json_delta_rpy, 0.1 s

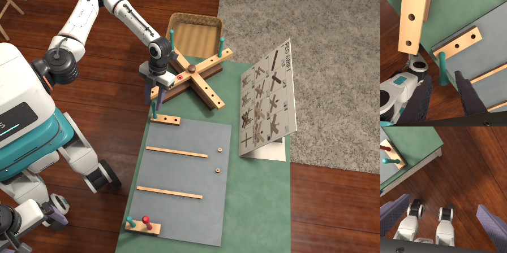R 436 -61 328, 0 0 -100, 0 -100 0, 128. L 179 468 135, 10 -28 -95, 95 32 0, 43. Base. Camera 766 149 1172, -35 31 -88, 63 78 2

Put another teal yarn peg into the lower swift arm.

{"left": {"grip": 0.04}}
